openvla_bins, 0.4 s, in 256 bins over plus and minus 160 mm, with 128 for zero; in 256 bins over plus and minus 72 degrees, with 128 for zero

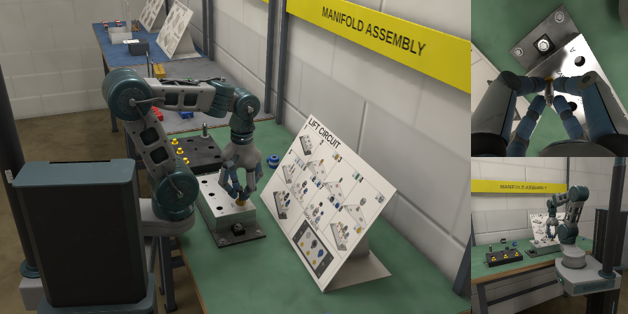R 15 94 1242, -1 87 49, -47 -44 76, 22, tips 0 -20 157, 20 0 157, 0 20 158, -20 0 157. Base. Camera 1701, 1 -87 -49

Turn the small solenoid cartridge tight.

128 128 128 128 50 84 18 128 132 128 124 128 128 128 124 128 132 128 128 128 128 128
